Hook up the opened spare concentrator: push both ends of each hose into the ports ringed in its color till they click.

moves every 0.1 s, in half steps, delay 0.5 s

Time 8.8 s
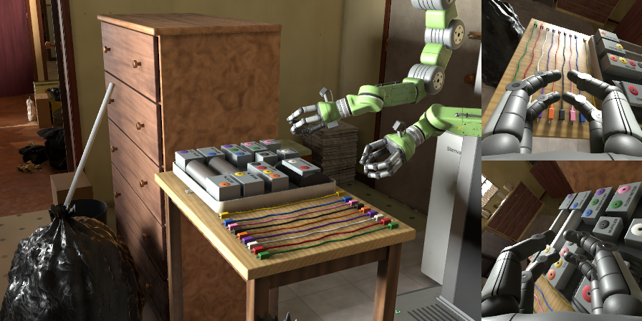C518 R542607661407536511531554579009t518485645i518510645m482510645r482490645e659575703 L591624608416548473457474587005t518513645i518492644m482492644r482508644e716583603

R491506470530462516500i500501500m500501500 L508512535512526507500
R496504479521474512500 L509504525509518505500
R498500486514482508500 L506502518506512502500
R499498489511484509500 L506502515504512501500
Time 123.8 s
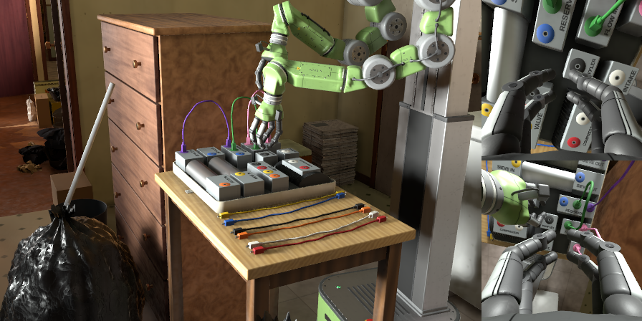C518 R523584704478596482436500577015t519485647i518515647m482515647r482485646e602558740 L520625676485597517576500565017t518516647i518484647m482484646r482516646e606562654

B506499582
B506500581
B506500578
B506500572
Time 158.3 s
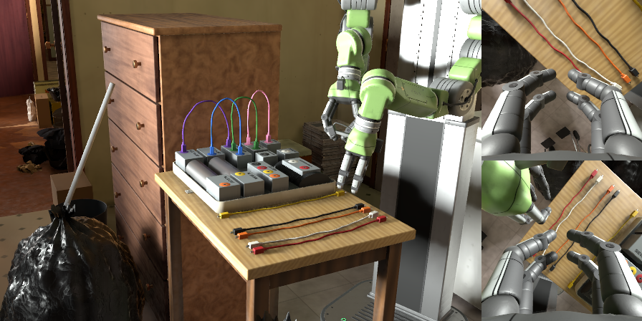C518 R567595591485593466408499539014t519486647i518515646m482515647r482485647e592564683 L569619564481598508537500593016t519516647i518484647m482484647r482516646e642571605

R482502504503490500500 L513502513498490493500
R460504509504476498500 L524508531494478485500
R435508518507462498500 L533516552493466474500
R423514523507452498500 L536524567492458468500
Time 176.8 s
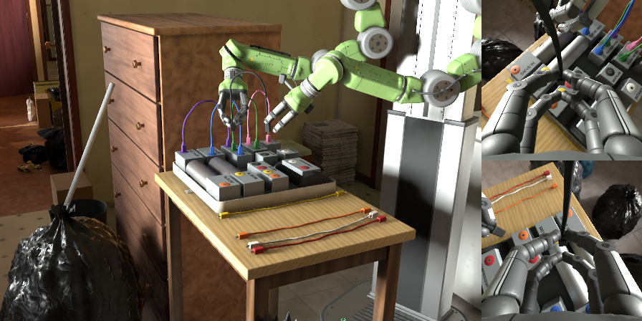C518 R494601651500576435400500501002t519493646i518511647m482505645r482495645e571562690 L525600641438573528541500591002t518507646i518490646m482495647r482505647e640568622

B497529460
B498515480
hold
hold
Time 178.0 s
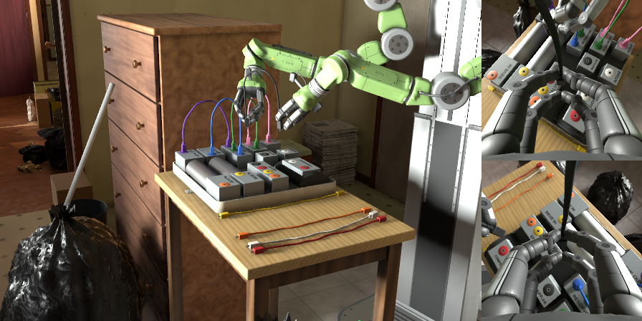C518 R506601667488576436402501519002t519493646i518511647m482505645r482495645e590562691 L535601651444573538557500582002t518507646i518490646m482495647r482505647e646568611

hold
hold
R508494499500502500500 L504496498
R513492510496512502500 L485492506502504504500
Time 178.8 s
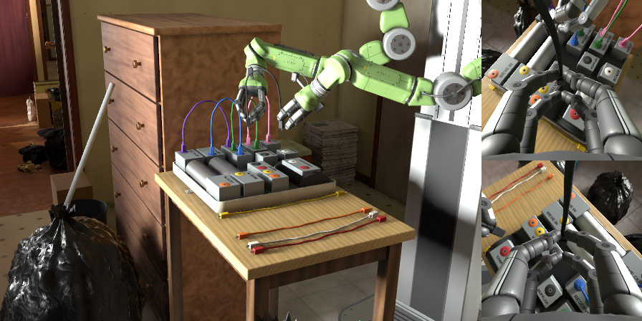C518 R507601666488576436402501519002t519493646i518511647m482505645r482495645e590562690 L536600651444573539557500582002t518507646i518490646m482495647r482505647e646568611

R545526566487536507500 L440526524507516508500
R546558564492520504500 L466558514
R544578557499508502500 L488576503
R535574546 L501576498
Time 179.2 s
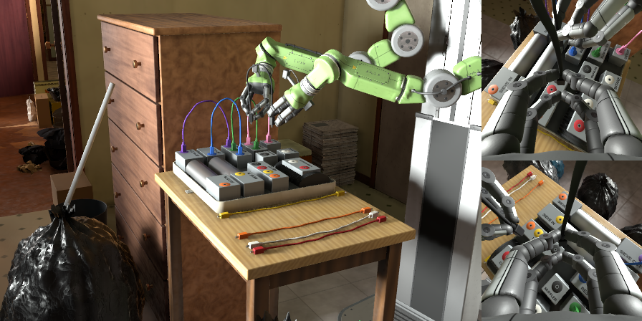C518 R511598672474571435407500537002t519493646i518511647m482505645r482495645e598563690 L526598655445570545563500577002t518507646i518490646m482495647r482505647e638566612

R527554534 L503554500500500503500
R514528518 L504528501
R508510506500500500500 L504510501
hold
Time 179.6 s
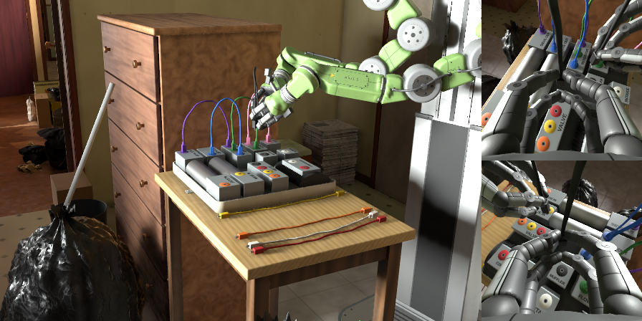C518 R518605686458565437417501556002t519493646i518511647m482505645r482495645e612566686 L515605659447566553570500571002t518507646i518490646m482495647r482505647e625563613

L504498498
hold
hold
L501498498
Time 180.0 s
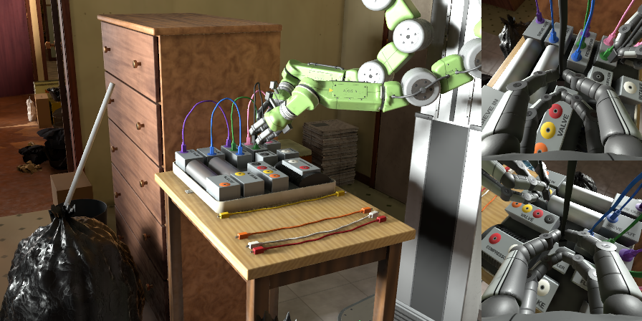C518 R522615692458565437417500556002t519493646i518511647m482505645r482495645e612569686 L515615659446566553570500571002t518507646i518490646m482495647r482505647e625566613

hold
hold
hold
R502518497503500500500 L504518498498500499500
R504538495507500498500 L506538499495500496500
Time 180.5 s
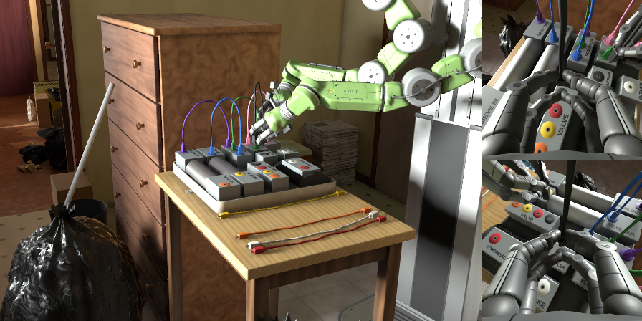C518 R523615692457565437417500557002t519493646i518511647m482505645r482495645e612569686 L515615659446566553570500571002t518507646i518490646m482495647r482505647e625566613

R505552494510500497500 L506552502494500495500
R505550494508500499500 L504550501494500495500
R505540494507500501500 L504540501495500496500
R505526497506500499500 L506526499497498498500
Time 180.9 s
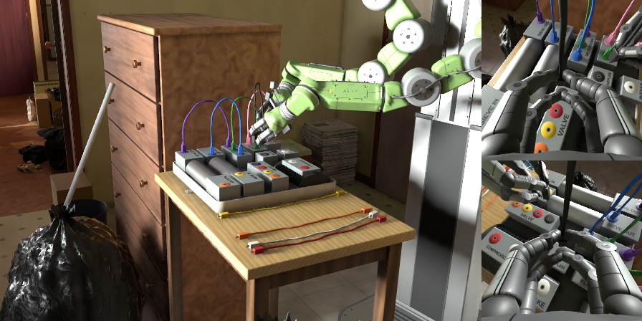C518 R523616692457566438418500557002t519493646i518511647m482505645r482495645e612569686 L515615659446566553570500571002t518507646i518490646m482495647r482505647e625566613

R504516498 L506516499
R503512500 L503512500
R503512500 L503510500
R503510500503500500500 L503510500498500499500
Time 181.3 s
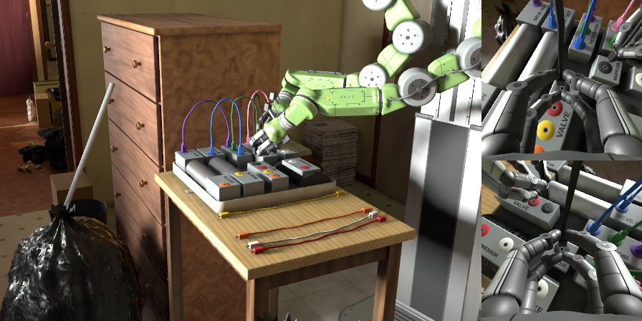C518 R523626691459569441417499556002t519493646i518511647m482505645r482495645e613571686 L515626659449570550570501571002t518507646i518490646m482495647r482505647e622566614

R503504500509502495500 L503504500493500492500
R504498501517502488500 L503498500486500486500
R506498502522500485500 L504498498480500480500
R505498504524500483500 L505498497479500478500
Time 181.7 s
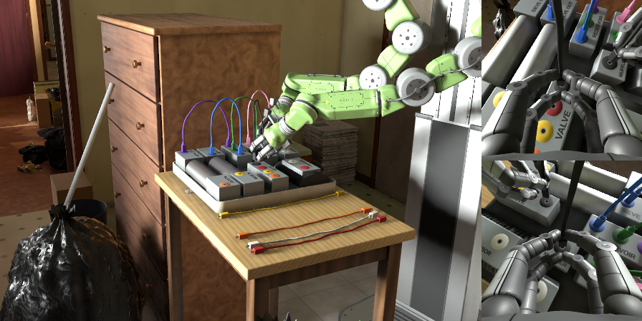C518 R523630691459571442417498556002t519493646i518511647m482505645r482495645e613572685 L516630659449571549570501572002t518507646i518490646m482495647r482505647e622566615

R503500502524500483500 L504500498480500480500
R503504500522500485500 L503504500482500481500
R504514498516500490500 L506516499487500487500
R507526498 L508528496
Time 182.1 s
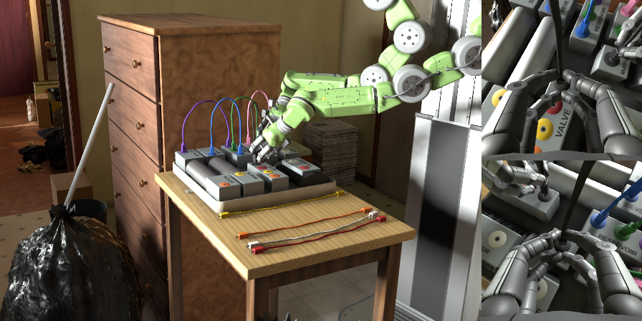C518 R524631691462577449418497557002t519493646i518511646m482505645r482495645e614572685 L516631659454577544570501572002t518507646i518490646m482495647r482505647e619564616

R511534499 L511536496
R512540497 L512540494
R510540497501500496500 L511544496497500495500
R508544496 L511546496
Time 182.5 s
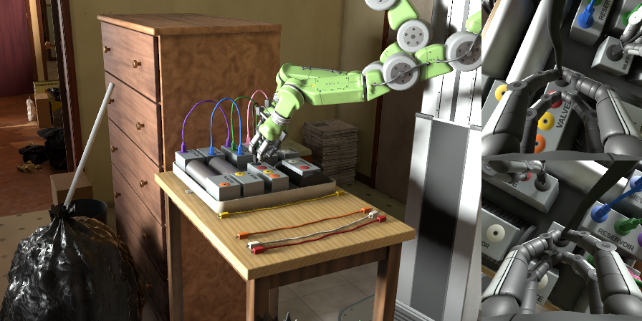C518 R524630692470587461417497556002t519493646i518511646m482505645r482495645e613570686 L516630658464587534570500572002t518507646i518490646m482495647r482505647e612556619

R508544496 L507542498
R508540496 L507538498
R505528497 L507526498
R504512498 L504510498
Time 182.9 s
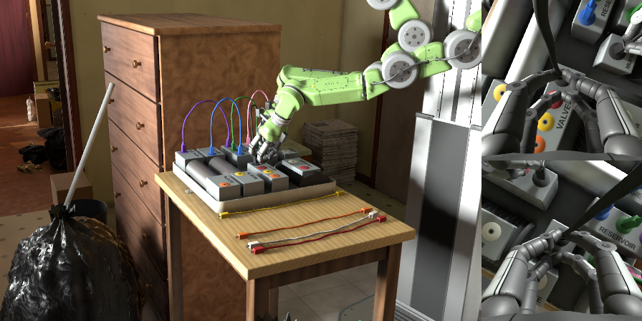C518 R524632692469587462418495557000t520494646i518511646m482505645r482495645e613571686 L516632658463587534570502572001t519506645i518489646m482495647r482505647e610555620

R502502497 L503500500
R502492497 L503490500
R502492497 L503490500
hold
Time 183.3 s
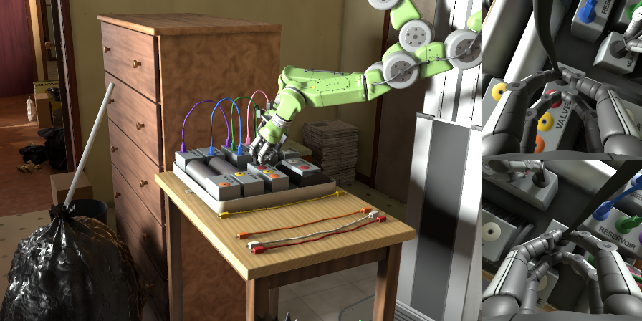C518 R524632692467587462418494557001t520495645i518511646m482505645r482495645e613571686 L517632658463587534569502572001t519506645i518489645m482495647r482505647e610555620

hold
hold
hold
hold
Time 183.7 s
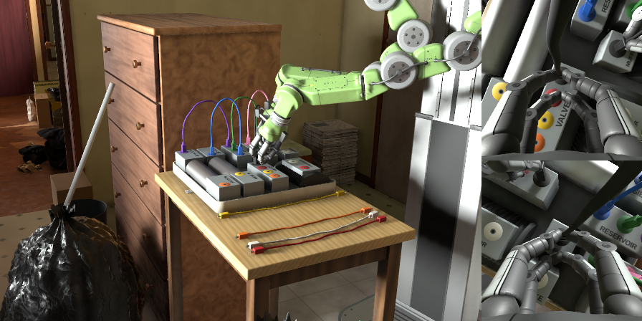C518 R524632692471588463418497557001t519494646i518511647m482505645r482495645e614571686 L517632658466588532570501572001t519507645i518489646m482495647r482505647e611555620

R503494500 Li500525487m500526484
R504494501t499512493i500480490m500485491r500516491 L504492498t500489494i500518491m500518489r500482489
R504492501t499501498i500493496m500498498r500502498 Lt500500499i500505498m500502497r500498497
R506490502t499493500i500503500m500508501r500491501 L505488497t500508501i500496501m500491500r500510500
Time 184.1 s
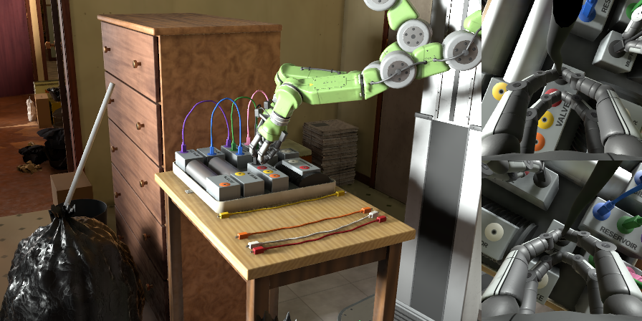C518 R524631692472589463418498557002t519494646i518511647m482505645r482495645e613570686 L517632658466589532570500572001t519507646i518489646m482495647r482505647e610555620

R513474513498500499500t500492500i500504500m500509501r500490501 L514476488502500501500t500509501i500494501m500490501r500510501
R523456523497500498500t500493500i500505500 L529466477t500508501i500493501m500491501r500509501
R526430528497498498500t500497500i500503500r500496501 L538466468500498497500t500503500i500496500
R527406524498494499500 L540466465498496496500i500499500
R519390512500492497500t500501500 L536480470497494495500t500499500
R511386496500492497500e488466506 L534494476495494493500
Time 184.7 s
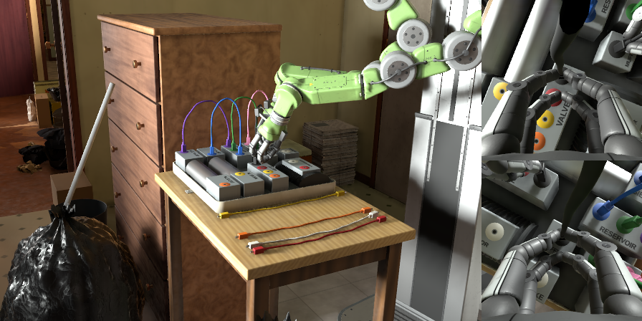C518 R524631692472589463418497557005t518490646i518511646m482507645r482493645e614570685 L517631658466588532570501572005t519510646i518489646m482493646r482507646e611555620

R500386480498490499500e483474509 L533502478493492492500e522516495
R492388468500488500500e474480513 L536504477493490492500e524518496
R483398451500486500500e480492510 L539508477492488491500e525512497
R471408434500484500500e455484515 L539504477493486489500e513502500
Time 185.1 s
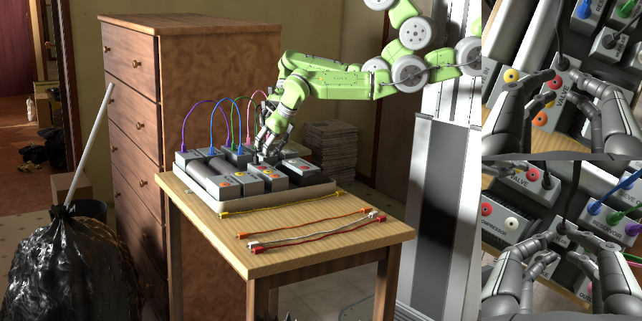C518 R528617697473588461417499555015t518484646i518515646m482515646r482485647e614565685 L523623652466589532569500573017t519517647i518484647m482484647r482516647e619557617

R463434415500482497500e444490512 L544510476491484488500
R456456404500480497500 L546512477490482487500
R459482397502474497500 L551516477490480484500
R469498397504468498500 L552514472489478481500
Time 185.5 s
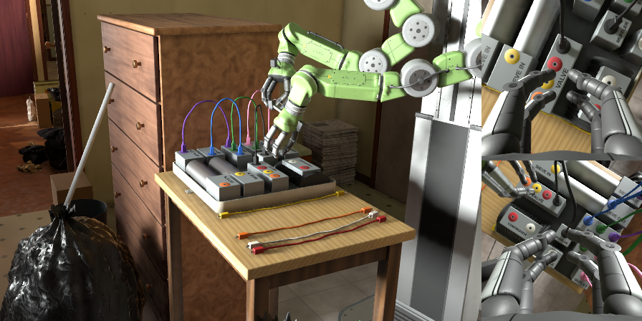C518 R529595694476588460413499550014t518485646i518515646m482515646r482485647e611560687 L530623647469591526564500576016t519516647i518484647m482484647r482516647e624560615

R489506420508468499500 L549514473491482483500
R507506449507472501500 L539508480493486487500
R513502477504484501500 L524502489
R508498493
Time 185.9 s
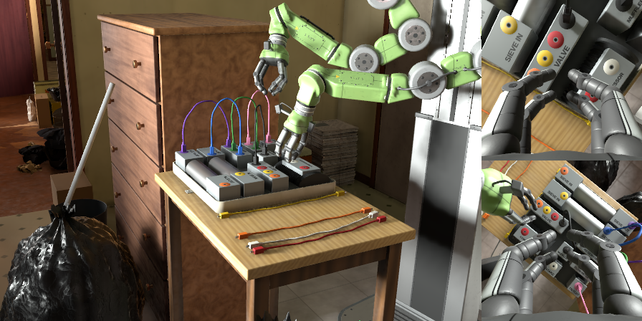C518 R521580678482589458408500539014t518485646i518515646m482515646r482485647e601557689 L538625643474595518555500583016t519516647i518484647m482484647r482516647e630561615

hold
R502500501
L501500498500498500500
hold
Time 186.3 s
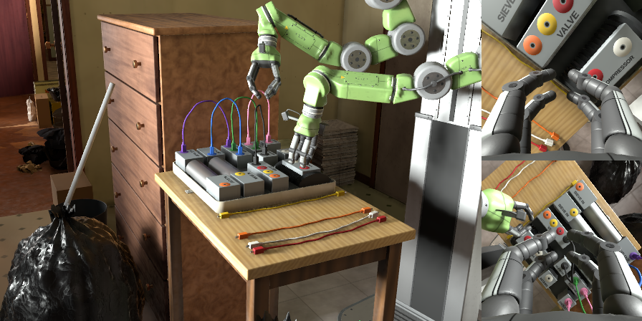C518 R518581661492591460402500519014t518485646i518515646m482515646r482485647e594555686 L547628637483598509544500590016t519516647i518484647m482484647r482516647e633561614

R502498497 L503500500500500500500
hold
hold
L503498500
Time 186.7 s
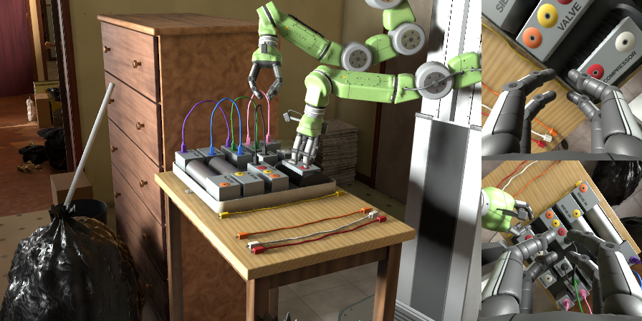C518 R519581661493591460401500516014t518485646i518515646m482515646r482485647e594555686 L548628637484598508543500590016t519516647i518484647m482484647r482516647e633561614

hold
hold
B500500504
B501497516
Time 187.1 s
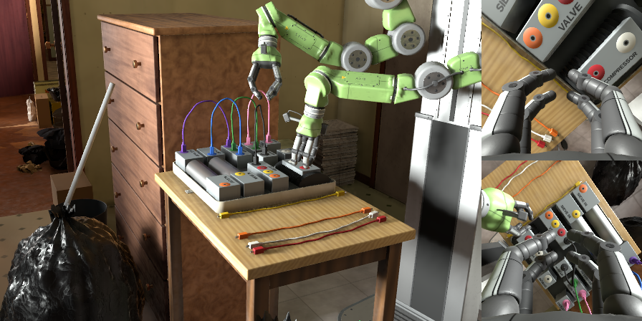C518 R518581660493591460401500516014t518485646i518515646m482515646r482485647e594555686 L548628637484598508543500590016t519516647i518484647m482484647r482516647e633561614

B503494534
B506490551
B507489562
B508487569
R501500498 B507487569
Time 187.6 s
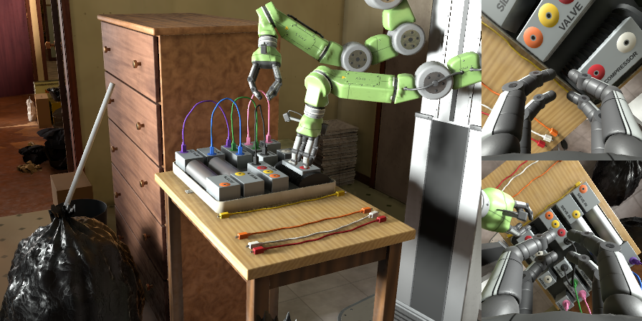C518 R518581660493591460401500516014t518485646i518515646m482515646r482485647e593555686 L548628636484598508542500591016t519516647i518484647m482484647r482516647e633561614

B507488564
R507496501500500500500 B506491554
B504493540
B502496522
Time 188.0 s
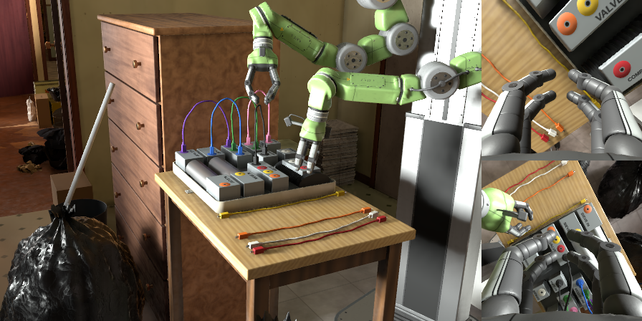C518 R515581641499591459400500501014t518485646i518515646m482515646r482485647e587555679 L549628622483598505528500596016t519516647i518484647m482484647r482516647e635561613

hold
hold
hold
hold
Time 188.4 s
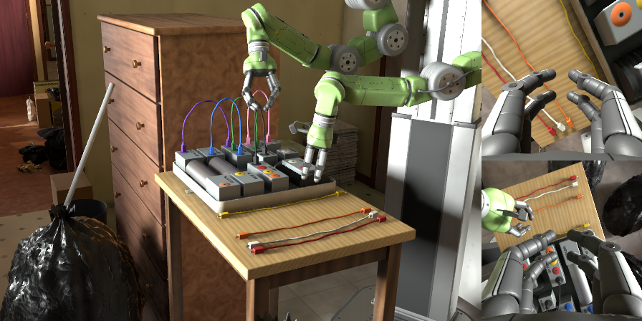C518 R515581618506591460401500484014t518485646i518515646m482515646r482485647e579555668 L551628606483598502511500599016t519516647i518484647m482484647r482516647e639561612

hold
R503504492502494501500 L527504495499492492500
R504508485504486501500 L552512492498482483500
R506514477507478501500 L581520488500472474500
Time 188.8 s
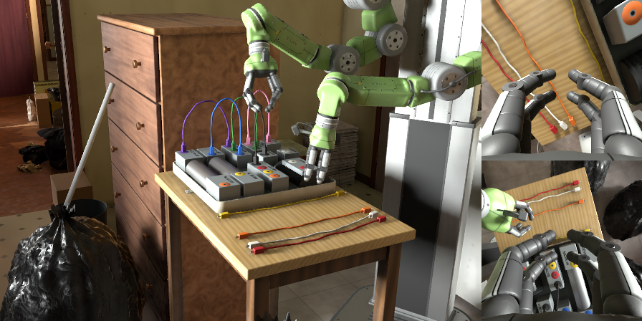C518 R516581615507591460402500481014t518485646i518515646m482515646r482485647e578555665 L552628604482598502509500600016t519516647i518484647m482484647r482516647e640561612

R507518472509472502500 L599524484502464468500
R505522471509468505500 L610526480504462462500
R505522471509468505500 L610528480505460461500
R505522471509468505500e485492478 L610528477510460462500e506494492
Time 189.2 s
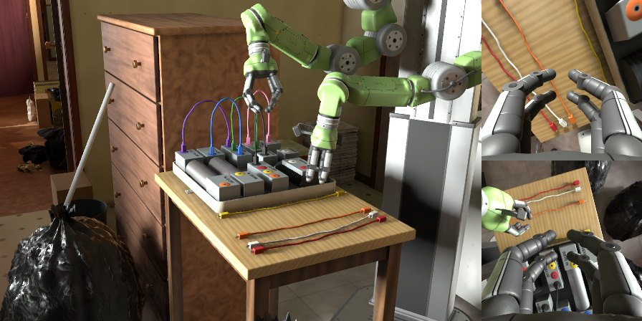C518 R516582614508592461402500479014t518485646i518515646m482515646r482485647e577555665 L555629603486599501506500600016t519516647i518484647m482484647r482516647e640561612

R504520472508470506500 L609530479511460463500
R503518474508472506500 L601532478514464463500
R504518475506476505500 L589536481517468462500
R505510484503484505500 L555532485516480467500
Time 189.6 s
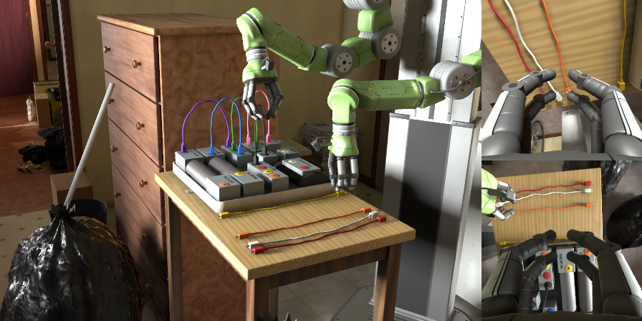C518 R517586609514594469409500460014t518485646i518515646m482515646r482485647e573554661 L575634600508600502481500598016t519516647i518484647m482484647r482516647e645560611

R503504492500492503500e500490497 L525530491514490473500e451506472
Re501488498 L502516497507498485500
hold
hold
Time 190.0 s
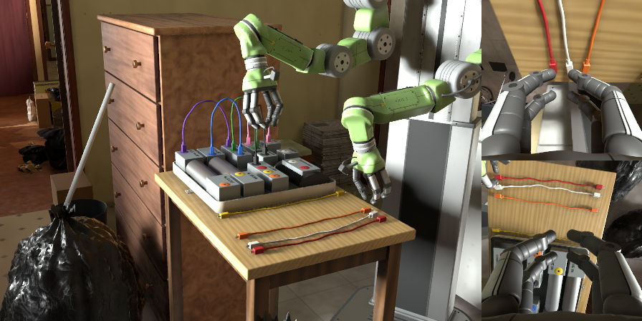C518 R517590603516596478419501441014t518485646i518515646m482515646r482485647e570554656 L597640596531594516456499590016t519516647i518484647m482484647r482516647e648559608

hold
L504500501
hold
hold
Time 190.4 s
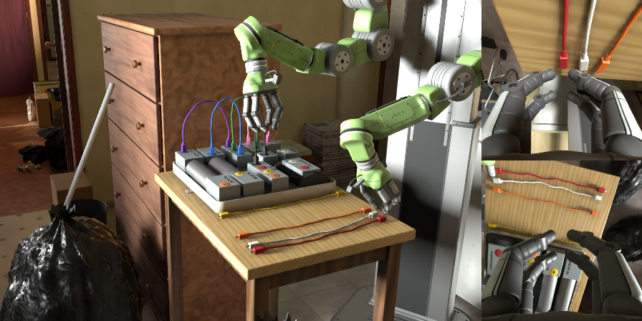C518 R517592602516597480422500437014t518485646i518515646m482515646r482485647e569553655 L602645594544586526450500586016t519516647i518484647m482484647r482516647e641560603

L500500500
hold
L503500502
hold
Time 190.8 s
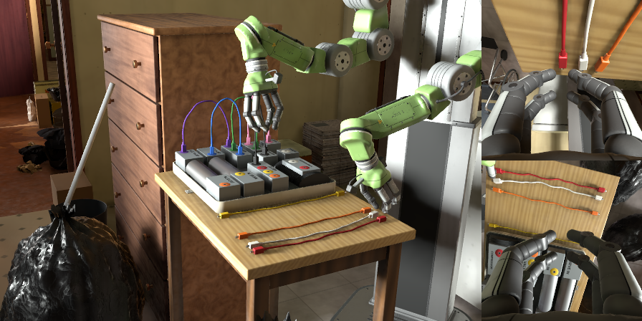C518 R517591602516597480422500437014t518485646i518515646m482515646r482485647e570553655 L602645595544586525450500586016t519516647i518484647m482484647r482516647e641560603

hold
L501510498506500492500
Re498498499 L501522498510500485500e453508478
L500528497508500486500
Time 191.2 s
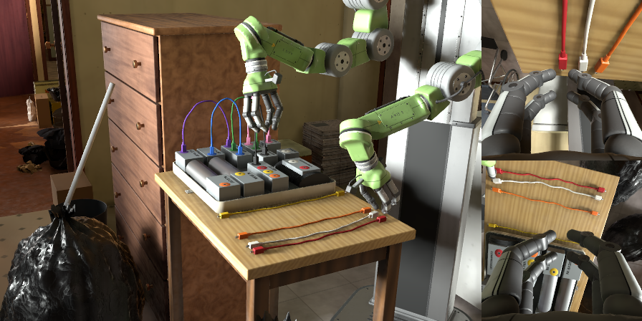C518 R517592602516597480422500437014t518485646i518515646m482515646r482485647e569553655 L602645594544586525450500586016t519516647i518484647m482484647r482516647e641560603

R502500501 L501530498505500491500
L501522498
L504516501
L504508501
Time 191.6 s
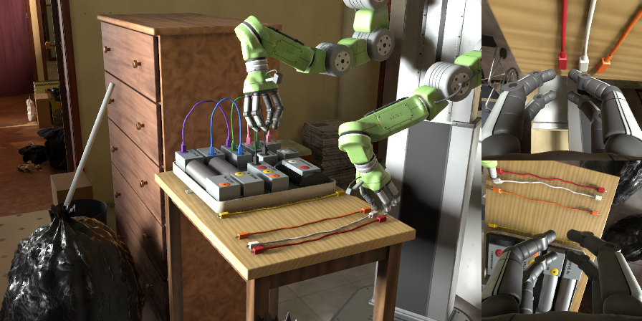C518 R517591602516597480422500437014t518485646i518515646m482515646r482485647e569553655 L602647595547584528450500586016t519516647i518484647m482484647r482516647e639560602

hold
hold
hold
R501500498 Lt500497500i500503500m500503500r500497500
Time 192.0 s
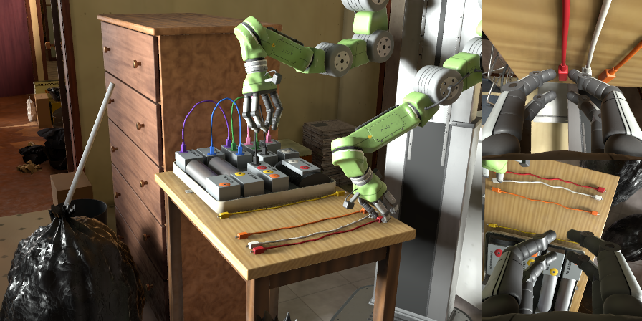C518 R517592602516597480422500437014t518485646i518515646m482515646r482485647e570552655 L602652594552580530450500586016t519516647i518484647m482484647r482516647e631562599

L505502504t500495500i500505500m500505500r500494500
R504500498 Lm500505500
R504500498 L508502503t500499499i500502499m500502499r500498499
R504502498e501492498 Lt500493497i500512496m500510496r500491496
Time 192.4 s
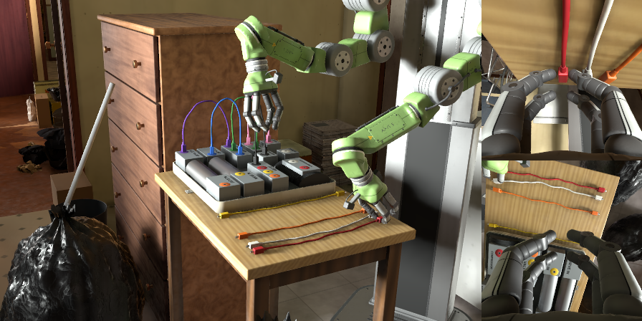C518 R517591602516597480422500437014t518485646i518515646m482515646r482485647e570552655 L602652594552580530450500586016t519516647i518484647m482484647r482516647e631562599

R502502497502498501500e500490497 L509500505t500487494i500520491m500518491r500483491
R503510487503488502500 L506486502497500508500t500483492i500525488m500522488r500478488e529506512
R504524472506474505500 L502468501492500517500t500485493i500521490m500515492r500485492
R507542452508460509500 L504448501486502524500t500490496i500514495m500508497r500492497
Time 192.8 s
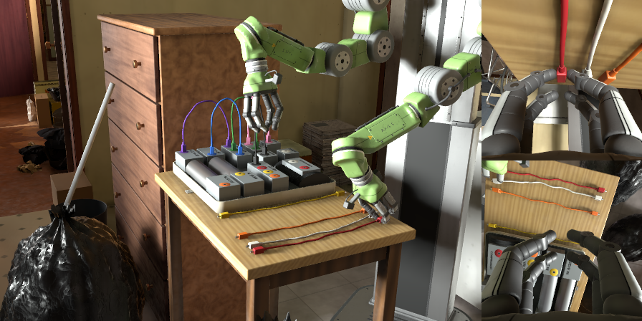C518 R517592602516597480422500437014t518485646i518515646m482515646r482485647e570553655 L602652594552580530450500586012t518513647i518485647m482488647r482511647e631562599

R510556436510450513500 L510434503484502530500t500488495i500516493m500510495r500490495
R510564429509444517500 L512430504481502534500t500486494i500519491m500513494r500487494
R511564427508442519500 L509432505481502534500t500485493i500522489m500515492r500484492
R511564427505442519500 L509436505482502532500t500483492i500524488m500517491r500482491
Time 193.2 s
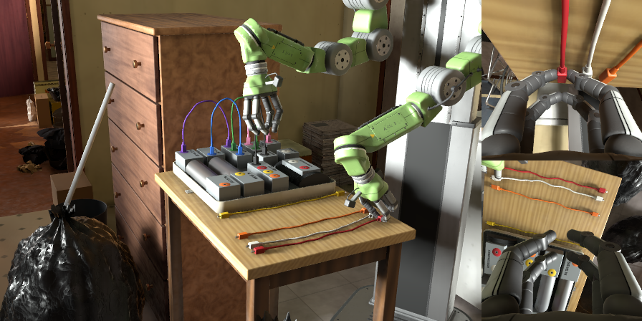C518 R517594600516597482426500433014t518485646i518515646m482515646r482485647e569551654 L602651594549583528450500586008t518512646i518488646m482495644r482505644e634562600

R511564427505442519500 L509440505484502530500i500525487m500518490r500482490
R511566427502442520500 L508444503484502530500i500524488
R513566429500444520500 L508448503485500529500m500517491r500483491
R514566430497444520500 L508452503487500526500
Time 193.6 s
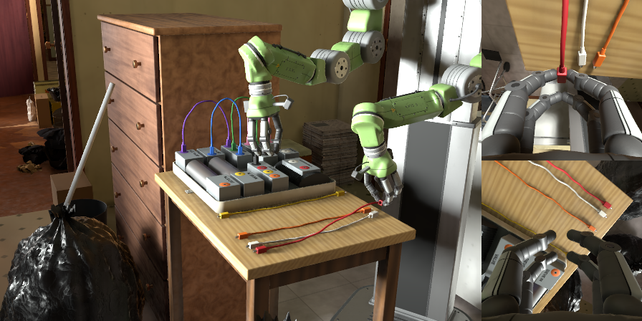C518 R518606587512599495454501411014t518485646i518515646m482515646r482485647e566556645 L603639595530594517451500587008t518512646i518487646m482495644r482506644e653562608

R514566430497442520500 L506456505487502523500
R516568431494442521500 L505462504488502521500
R515572436492446519500e513508487 L503468502491502518500t500484493i500523489r500484492e538512510
R512570456492460514500e510504490 L503480502494500511500e523516506
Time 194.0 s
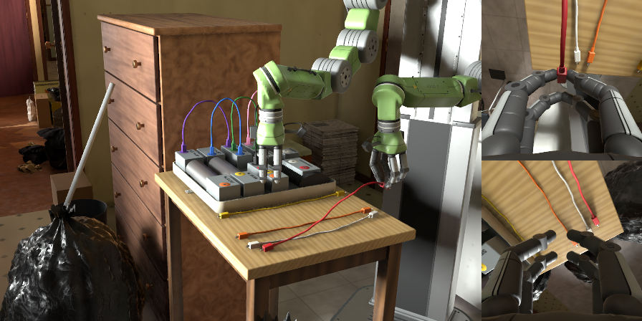C518 R520619572500600501493501400014t518485646i518515646m482515646r482485647e566561634 L603627595508600505452500588008t518512646i518488646m482495644r482505644e670561614

R509560476494478508500e504500495 L503490502496500505500e510514503
R505536491498490503500 Lt500489495i500516493m500509495r500491495
R501514498 Lt500494498i500510497m500503499r500496499
hold
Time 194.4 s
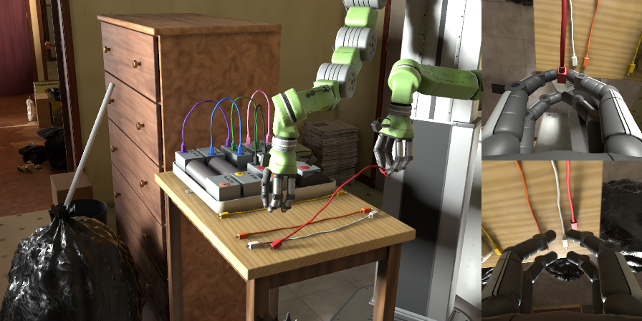C518 R522633558488599497532501405014t518485646i518515646m482515646r482485647e569564627 L604618595492600496453500588008t518512646i518488646m482495644r482505644e683559618

Li500510496
Lt500493497r500496498
Li500509496r500497498
R500498503 Lm500503498
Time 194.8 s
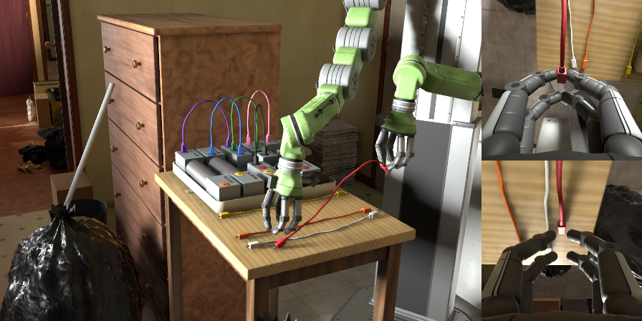C518 R524644553484598493547501411014t518485646i518515646m482515646r482485647e570564624 L604616595488599494453500588008t518512646i518487646m482494644r482506644e686562618

R499498504 L499498502t500494498m500503499
hold
hold
Lt500493497m500504498
hold
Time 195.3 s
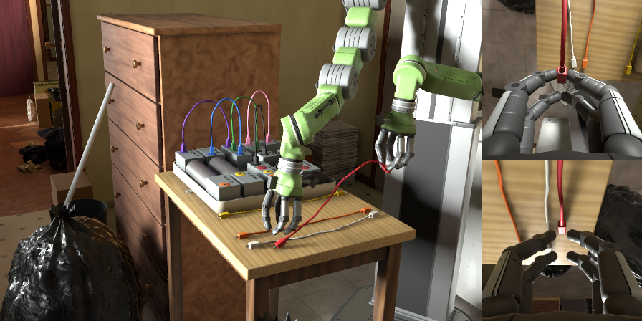C518 R524644553484598492546501411014t518485646i518515646m482515646r482485647e570564624 L604617595488599494453500588009t518512647i518487647m482493645r482506645e686562618

R503504500
R504514498497498500500
R506524499
R508526503
